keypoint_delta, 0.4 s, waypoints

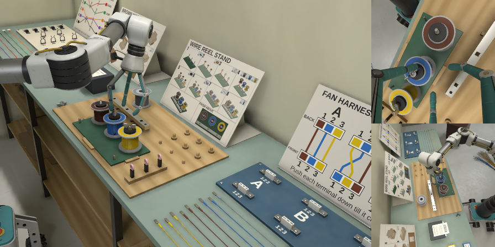R -194 643 1199, -21 97 -15, 78 26 57, 80, tips 0 -47 200, 40 23 199, -40 23 199. Base. Camera 747, 2 50 86, 100 -5 0

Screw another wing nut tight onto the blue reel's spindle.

R530500490504501503496499497t500501499i500500500m499500500 B500501500
